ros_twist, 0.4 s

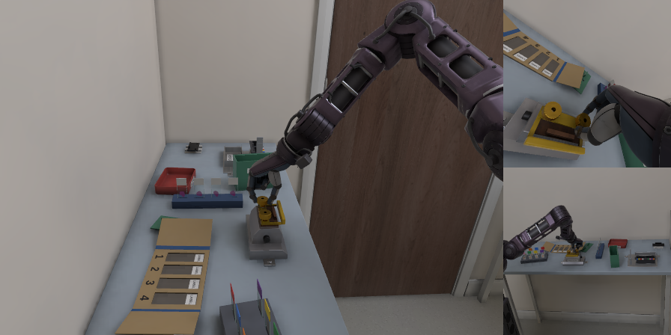R 428 -404 90, 0 0 -100, 95 -32 0, 10, tips 13 23 104, 14 55 105, 6 36 58, -8 33 53, -17 33 47. Base. Camera 510 280 476, -7 -91 -41, -100 7 3

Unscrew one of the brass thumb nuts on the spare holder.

twist: {linear: {x: 0.001, y: 0.000, z: 0.001}, angular: {x: 0.00, y: -0.02, z: 2.24}}
gripper: {position: 0.000}
thumb: {thumb_x: 0.000, thumb_y: 0.000, thumb_z: 0.000}
index: {index_x: 0.000, index_y: 0.000, index_z: 0.000}
middle: {middle_x: 0.000, middle_y: 0.000, middle_z: -0.007}
ring: {ring_x: -0.002, ring_y: 0.000, ring_z: -0.004}
little: {little_x: -0.001, little_y: 0.000, little_z: -0.004}
cmd_vel: {linear: {x: 0.000, y: 0.000}, angular: {z: 0.000}}
